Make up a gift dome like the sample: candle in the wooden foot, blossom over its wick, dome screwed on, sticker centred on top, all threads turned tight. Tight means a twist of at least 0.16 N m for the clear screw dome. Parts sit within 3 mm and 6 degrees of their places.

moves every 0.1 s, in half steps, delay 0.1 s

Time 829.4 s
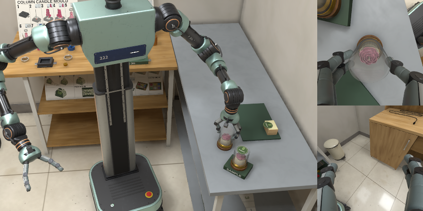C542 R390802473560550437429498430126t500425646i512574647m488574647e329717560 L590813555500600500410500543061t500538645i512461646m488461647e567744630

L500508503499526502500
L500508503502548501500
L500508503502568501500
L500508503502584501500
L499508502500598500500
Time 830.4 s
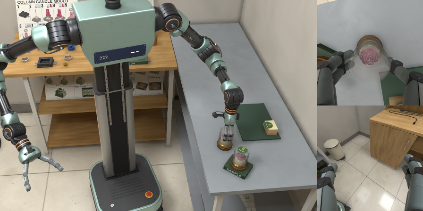C542 R390802473560550437429498430126t500425646i512574647m488574647e329717560 L590814555501600500523500597060t500538645i512461646m488461646e567744630

L497508503502606501500
L497508503502608501500
L497508503502608501500
L497508503502606501500
L497508503500606500500
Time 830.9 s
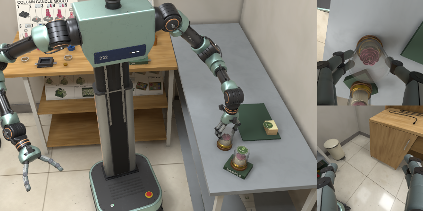C542 R390802473560550437429498430126t500425646i512574647m488574647e329717560 L590814554501600500593500536060t500538645i512461646m488461646e567744629

L497508503500608500500
L499508504502610501500
L499508504502608501500
L499508504500608500500
L499508504500594500500
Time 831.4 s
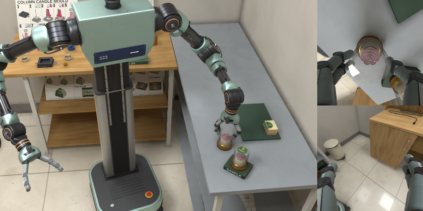C542 R390802473560550437429498430126t500425646i512574647m488574647e329717560 L590814554500600500582500442060t500538645i512461646m488461646e567744629

L499508504500570500500
L499508504500542500500
L499508504500518500500
hold
hold
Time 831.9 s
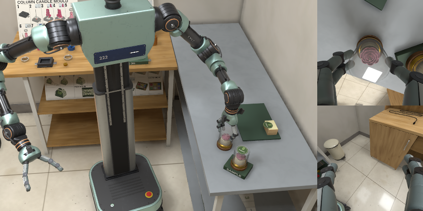C542 R390802473560550437429498430126t500425646i512574647m488574647e329717560 L590814554500600500549500413060t500538645i512461646m488461646e566744629

L499502504t500482497i500514498m500514498
L499498504t500494500i500505500m500505500
L499498504t500501500i500499500m500499500
L499498504500494500500t500502500i500498500m500498500
L500498503500480500500t500502500i500497500m500497500
L500498503500464500500t500503500i500496500m500496500
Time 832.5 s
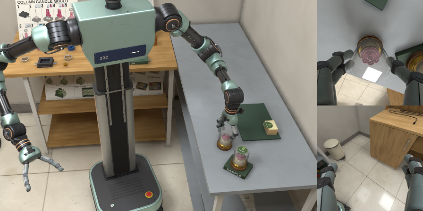C542 R390802473560550437429498430126t500425646i512574647m488574647e329717560 L590814554500600500551500414065t500541645i512460646m488460646e567744630

L500498503500442500500t500509500i500492500m500492500
L500498503500422500500t500507500i500494500m500494500
L502498501500408500500
L500500500500400500500t500501500
L499500502500396500500
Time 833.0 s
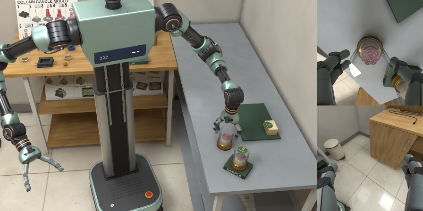C542 R390802473560550437429498430126t500425646i512574647m488574647e329717560 L590813555500600500590500456079t500549645i512453647m488453647e567743630

L500498503500394500500
L500498503500394500500
L499498502500396500500
L499500502500396500500
L499500502500396500500
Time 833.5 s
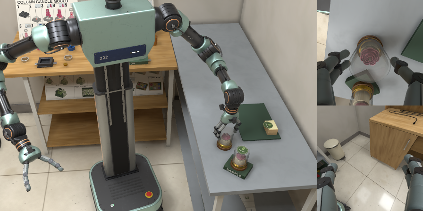C542 R390802473560550437429498430126t500425646i512574647m488574647e329717560 L590814555500600500587500549080t500549645i512452646m488453647e567743630

L500498503500392500500
L500498503500392500500
L499498502500396500500
L499500502500394500500
L499498502500394500500
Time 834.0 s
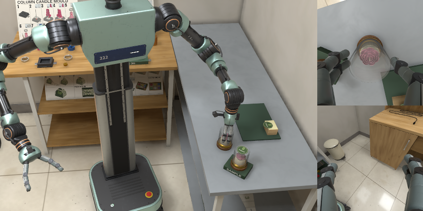C542 R390802473560550437429498430126t500425646i512574647m488574647e329717560 L590814555500600500509500600080t500549645i512452646m488453647e567743630

L499498502500394500500
L499498502500396500500
L502500501498400499500
L502500501498420499500
L499498502500448500500
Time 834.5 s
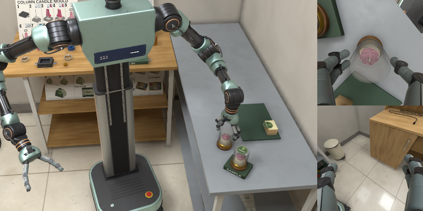C542 R390802473560550437429498430126t500425646i512574647m488574647e329717560 L590814555500600500423500564080t500549645i512452646m488453647e567743630

L499498502500472500500
hold
hold
Lt500495500i500504500m500504500
Lt500488500i500512500m500512500
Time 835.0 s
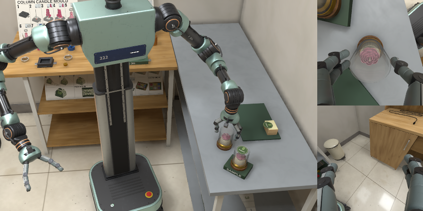C542 R390802473560550437429498430126t500425646i512574647m488574647e329717560 L590814555500600500410500543079t500549645i512452646m488453647e567743630

Lt500488500i500512500m500512500
Lt500491500i500505500m500505500
Lt500500499m500501500
Lt500490498i500508499m500508499
Lt500479496i500517498m500517498
Lt500471493i500522496m500523496
L499500502
L499504502t500470492i500523495m500523495
L500508503500502500500
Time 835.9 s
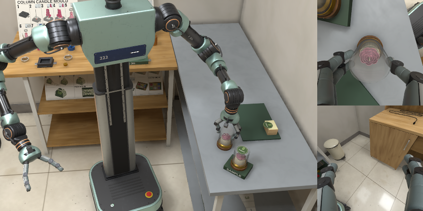C542 R390802473560550437429498430126t500425646i512574647m488574647e329717560 L590814555500600500410500543061t500540645i512462646m488462647e567744630

L500510503500516500500t500471493
L500510503502532501500
L500508503502552501500
L500508503502570501500
L500510503500584500500
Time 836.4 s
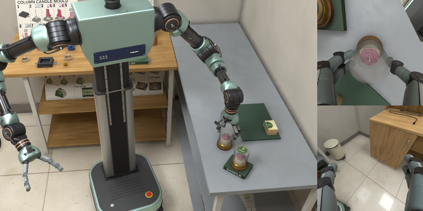C542 R390802473560550437429498430126t500425646i512574647m488574647e329717560 L590814555500600500422500562061t500539645i512462646m488462646e566744629

L500510503499592502500
L500508503502596501500
L502508501502596501500
L502508501502598501500
L500508503500598500500
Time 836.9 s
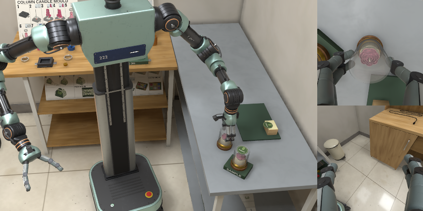C542 R390802473560550437429498430126t500425646i512574647m488574647e329717560 L590814555500600500492500600061t500540645i512462646m488462646e566744629

L500508503500596500500
L502510501502598501500
L500512500502596501500
L499514502500596500500
L499518502500598500500
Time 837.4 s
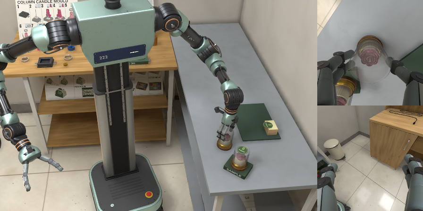C542 R390802474560550437429498430126t500425646i512574647m488574647e329717560 L590814555501600500572500569061t500540645i512462646m488462646e566744629

L502520501502596501500
L502522501502584501500
L502522501502574501500
L500522503502564501500
L500522503502556501500
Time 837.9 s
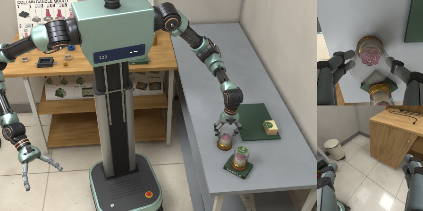C542 R389802474560550437429498430126t500425646i512574647m488574647e329717560 L590814555501600500600499496061t500540645i512463646m488463646e566745629

L500522503502554501500
L500522503500552503500
L500522503500554503500
L502522504502554501500
L502522504502554501500
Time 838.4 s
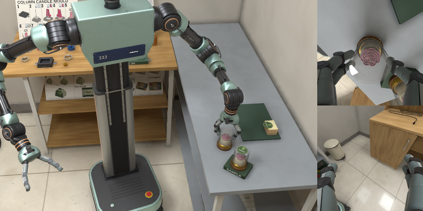C542 R389802474560550437429498430126t500425646i512574647m488574647e329717560 L590815554500600499586499449061t500540645i512463646m488463646e566745629

L502522507502554501500
L502522507502554501500
L502522507502552501500
L502522507502532501500
hold
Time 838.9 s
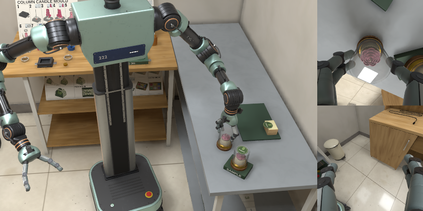C542 R389802474560550437429498430126t500425646i512574647m488574647e329717560 L590815554501600500554499416061t500540645i512462646m488463646e566745629

L502522507502504501500
hold
hold
L502510507t500477496i500517498m500517498
L502500507t500492499i500506500m500506500
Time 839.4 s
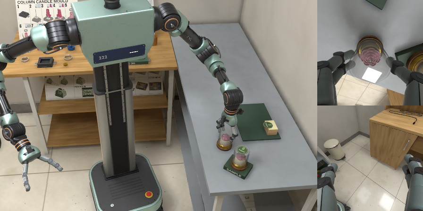C542 R389802474560550437429498430126t500425646i512574647m488574647e329717560 L590815554501600500550499413061t500540645i512463646m488463646e566745629

L503498505t500501500i500499500m500499500
L502496504500498500500t500502500i500498500m500498500
L500490503500488500500t500503500i500497500m500497500
L499480502500474500500t500503500i500496500m500497500
L499466502498448499500t500507500i500493500m500493500
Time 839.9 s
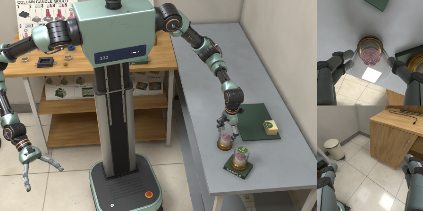C542 R390802473560550437429498430126t500425646i512574647m488574647e329717560 L590813555500600500553500415066t500543645i512460646m488460646e567744630

L499458502498424499500t500505500
L499452502499408502500
L500454503499404502500
L500464503500414500500
L499478502500434500500
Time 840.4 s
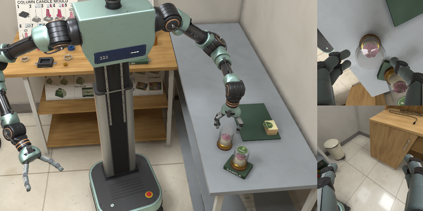C542 R390802473560550437429498430126t500425646i512574647m488574647e329717560 L590803555501600500595499468078t500549645i512454646m488453646e574735632

L499488502499460502500
hold
L502500501500498500500
hold
L499498502
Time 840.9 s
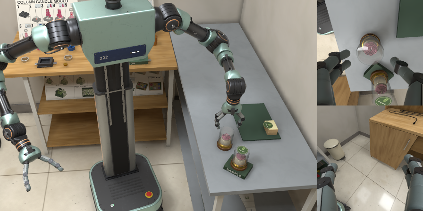C542 R390802473560550437429498430126t500425646i512574647m488574647e329717560 L590800555500600500600500499078t500549645i512454646m488453646e576732632

L499498502
L500498503500498500500t500494500i500505500m500505500
L505500507497484497500t500486500i500513500m500513500
L510500510495468493500
L514500514492454491500t500488500i500512500m500512500
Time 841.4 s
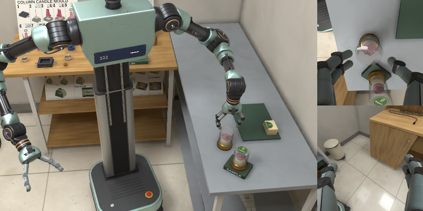C542 R390802473560550437429498430126t500425646i512574647m488574647e329717560 L591800555502600499600498507063t500540645i512461646m488461646e577731633

L518500515490444490500t500489500i500512500m500512500
L520500517489438488500t500489500i500511500m500512500
L520500517486436489500t500489500i500511500m500512500
L519500518485436490500t500498500i500501500m500501500
L519502518485438490500t500490497i500508498m500507498
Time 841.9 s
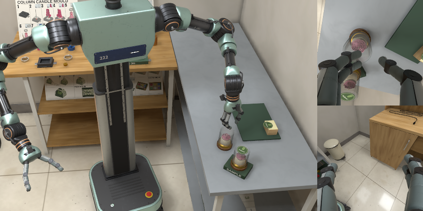C542 R390802473560550437429498430126t500425646i512574647m488574647e329717560 L596800559514599493582492557030t500524645i512477646m488477646e582719638

L520502517485438490500t500496500i500504500m500504500
L520500517483438489500m500504501
L520500517482436490500t500502501i500499501m500499501
L518500515479436491500t500491497i500507498m500507498
L518500515479438491500t500499501i500501501m500501500
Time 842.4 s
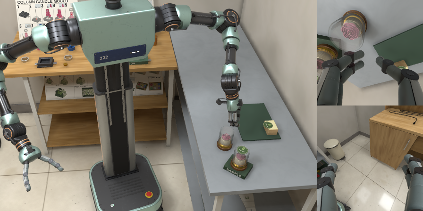C542 R390802473560550437429498430126t500425646i512574647m488574647e329717560 L602801563528595490536499593023t500520645i512480646m488481647e586707638

L520500517478438489500t500495499i500504499m500505499
L520502517478438489500t500504502i500498501m500498501
L520500517476438488500
L519500518475440490500
L519500518473442488500
